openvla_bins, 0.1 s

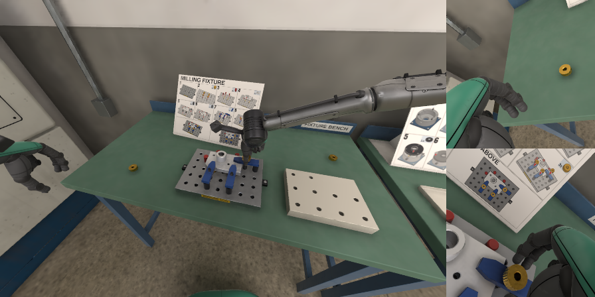R 88 32 551, 1 77 64, 28 -62 73, 38, tips 14 20 124, 24 73 125, 7 73 126, -10 41 63, -22 40 57. L -431 72 375, 0 75 66, 20 65 -74, 50, tips 15 -15 125, 23 -79 126, 6 -79 125, -10 -40 66, -21 -39 60. Base. Head -2 35. Camera 472, 0 -75 -66

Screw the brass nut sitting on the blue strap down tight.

128 128 128 127 97 101 101 128 128 128 128 128 128 128 128 128 128 128 128 127 129 129 128 128 128 128 128 128 132 128 128 128 128 128 128 128 128 128 128 128 128 128 128 128 128 128 128 128 128
